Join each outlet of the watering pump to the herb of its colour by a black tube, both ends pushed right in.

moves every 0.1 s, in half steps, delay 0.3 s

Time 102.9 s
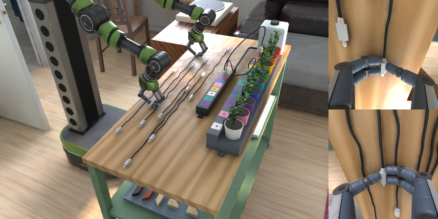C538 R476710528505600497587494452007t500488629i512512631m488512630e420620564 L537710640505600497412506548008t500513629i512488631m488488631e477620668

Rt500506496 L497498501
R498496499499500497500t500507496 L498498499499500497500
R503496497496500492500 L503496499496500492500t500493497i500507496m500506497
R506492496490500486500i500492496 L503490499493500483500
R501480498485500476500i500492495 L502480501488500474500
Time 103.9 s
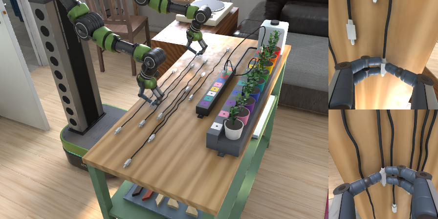C538 R476707527521597488584476451007t500489628i512512631m488512630e407633571 L537707639521597489414524545006t500512628i512488631m488488631e463633674

R459446532523542447500 L431446469443460486500
R456432539526542446500 L421432472439458493500
R451416546528542446500 L413416475437460497500
R450406550530540447500 L407404480438462501500
R449398552528536451500 L404396483441466504500
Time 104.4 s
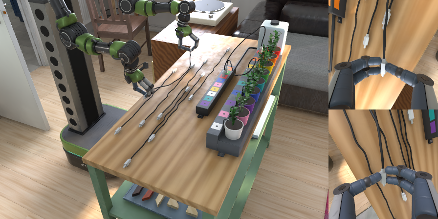C538 R470697532549586488558458430007t500489628i512512631m488512630e385645581 L526697633540585466412546512006t500512628i512488631m488488631e441646686

R455404550524528456500 L411402487447472506500
R464422540518520466500 L429420491459480507500
R477446530514512478500 L453444496473488505500i500508495
R488468517 L475468498484494503500
hold
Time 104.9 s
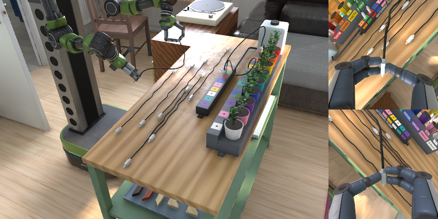C538 R461679542571569488526459413007t500489628i512512631m488512630e367650594 L509679629548569447413542475006t500512628i512488631m488488631e419650695

hold
L497498501
hold
hold
hold
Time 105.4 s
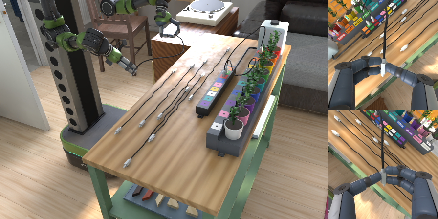C538 R460675544574566489521461410007t500489628i512512631m488512630e365650596 L506675629549566443413539470006t500512628i512488631m488488631e416650697

hold
R500502500 L500500500
L500500500
R500500500t500506497i500491494m500493496
hold
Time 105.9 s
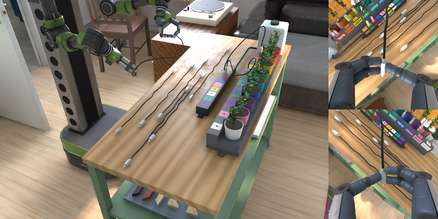C538 R459675544574566489522461410007t500489628i512512631m488512630e365650596 L506675629549566443413539470006t500512628i512488631m488488631e416650697

hold
hold
B501498501
B506492506
B514482513
R499502496 B522471521
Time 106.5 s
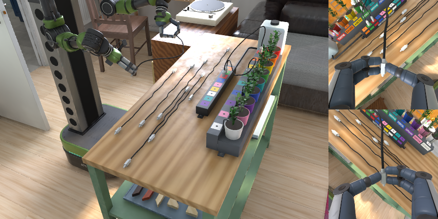C538 R460675544574566489522461410007t500488629i512512631m488512630e365650596 L506675629549566443413539470006t500512628i512488631m488488631e416650697

B529462527
B535455532
B539451535
B540450537
Lt500494497i500509494m500507496 B540450537
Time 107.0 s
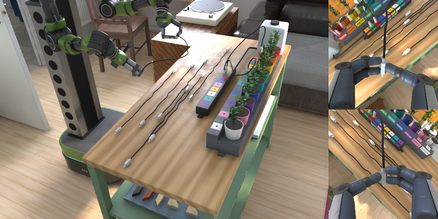C538 R472675531575566495529461412007t500488629i512512631m488512630e374650576 L512675620554566447416539463006t500512628i512488631m488488631e416650680

B538452536
B534456532
B529463527
B523470522
B516479515
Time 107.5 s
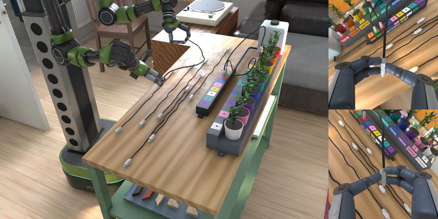C538 R493675514575566504539461417007t500488629i512512631m488512630e391650545 L521675607559566454421539453006t500512628i512489631m488489630e420650654

B507490508
hold
hold
hold
hold
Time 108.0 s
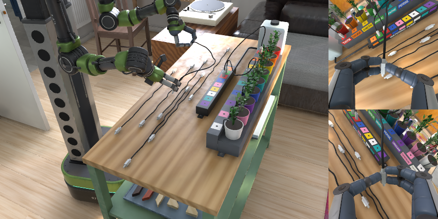C538 R503675507574566509544461419007t500488629i512512631m488512630e398650534 L526675602562566458424539449006t500512628i512489631m488489630e421650645

hold
Rt500505498 L501500496
hold
Lt500495498
hold
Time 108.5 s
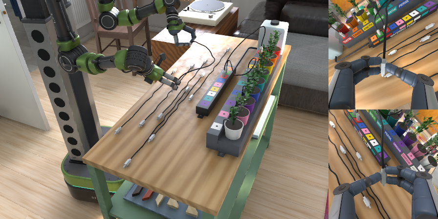C538 R503675508574566509544461419007t500488629i512512631m488512630e399650534 L526675602562566458423539449006t500512628i512489631m488489630e421650645

hold
hold
hold
R511496510502500494500 L501498490496500499500
R526494522505500485500 L506496477491498495500
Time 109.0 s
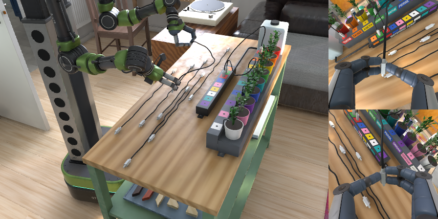C538 R503675508574566509544461419007t500488629i512512631m488512630e398650534 L526675602562566458424539449007t500513629i512489631m488489630e421650645

R553488542512500472500 L517494453482498491500
R576482559519502460500 L525492430475496487500
R595474572525506449500 L532490410467492484500
R604470578530512445500 L536488400461488484500
R603470575534520442500 L535488396457484484500
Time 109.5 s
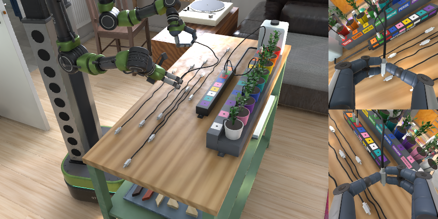C538 R508674512580559511541461418007t500488629i512512631m488512630e398650535 L528674598564562455425538446007t500513629i512489631m488489630e422650644

R595472566537528445500 L535488398454480486500
R582484551539538450500 L531492403453476489500
R569498533539546457500 L528496410454472492500
R552524514537554469500 L526506422455468496500
R539546497535558479500 L524514432458466498500
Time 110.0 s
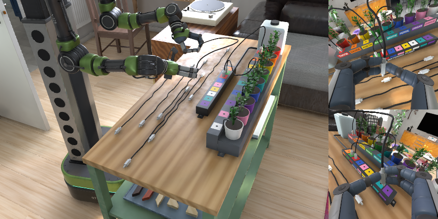C538 R530667527597522508514471405007t500488629i512512631m488512630e398650536 L537672576576540448436528428007t500513629i512489630m488489630e423650644

R534564482529556489500 L527528444464468500500
R540568472521548495500 L531540449471474498500
R562558465511534498500 L540552455477484494500
R586542461505520498500 L550558461483492488500
R603526461500508494500 L558558468487496483500
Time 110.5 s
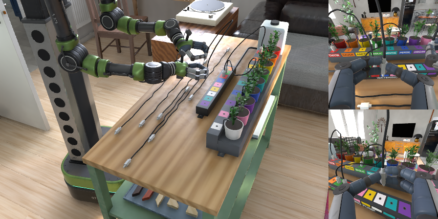C538 R539674527597508479480492402007t500488629i512512631m488512630e399650537 L542674563586526455452509413007t500513629i512489630m488489630e426650641

R610516461498502493500 L561554477490496481500
R600510464498500493500 L552550485492496482500
R585506469498500495500 L541544491493496483500
R559502477498500495500 L529534496495496485500
R540500483 L518524498
